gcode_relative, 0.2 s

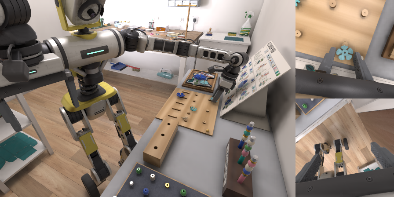R 352 -247 238, 0 0 -100, 0 -100 0, 110. L 466 423 29, -20 -12 -97, -40 92 -3, 40. Base. Camera 705 -268 457, -61 57 -56, 68 73 0

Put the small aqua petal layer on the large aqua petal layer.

T2 G91 G1 X-1.2 Y-0.7 Z-4.9
